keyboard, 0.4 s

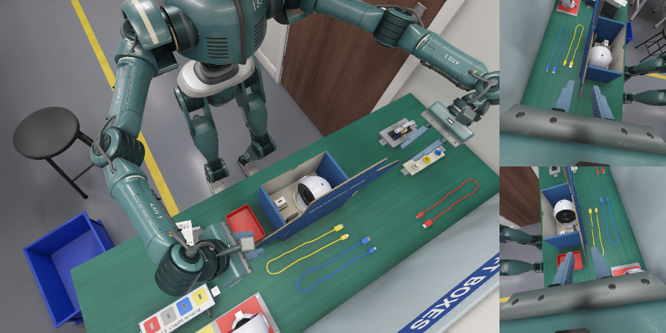R 16 614 110, 57 76 32, 50 0 -87, 32. L 432 612 348, -55 77 -33, -49 1 87, 32. Base. Camera 897, 2 90 44, 100 -2 0

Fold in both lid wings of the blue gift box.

R> d18 f26 w11 x6 L> a16 f29 s8 q1 x7
